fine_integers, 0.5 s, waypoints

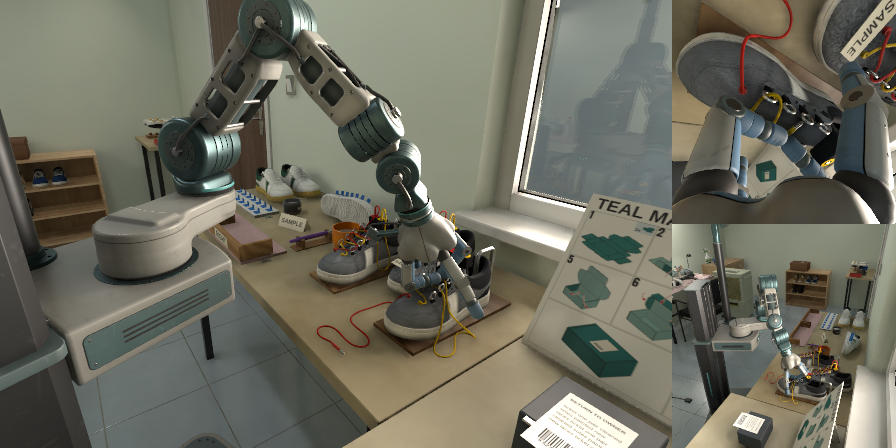R 419 -378 89, 35 -24 -91, 74 -51 42, 0, tips 0 -8 127, 98 0 156, 0 8 128, -98 0 156. Base. Camera -229 -583 456, 77 54 -35, 58 -82 0
41942,-37771,8947,24256,12711,2811,0,0,-766,12749,9795,0,15577,0,794,12768,-9772,0,15592,0,0,0

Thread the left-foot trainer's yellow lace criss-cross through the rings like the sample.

43261,-36564,8934,22939,14480,2569,0,0,-179,12241,9785,0,15585,0,-109,11865,-9761,0,15599,4,0,0
